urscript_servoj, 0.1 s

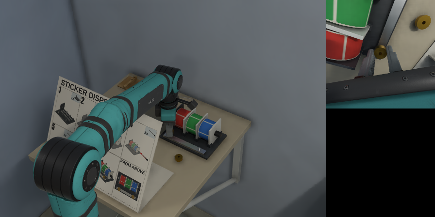R joints 1 -1 111 0 70 -111, 625 -10 869, 0 0 -100, -94 -34 0, 25. Base. Camera -402 -466 1946, 69 32 -65, 38 -92 -5
servoj([0.0180, -0.0251, 1.9362, 0.0031, 1.2298, -1.9399])
rq_move(196)
set_base([0.000, 0.000, 0.0000])

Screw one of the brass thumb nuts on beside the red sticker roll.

servoj([0.0189, -0.0232, 1.9431, 0.0037, 1.2206, -1.9409])
rq_move(255)
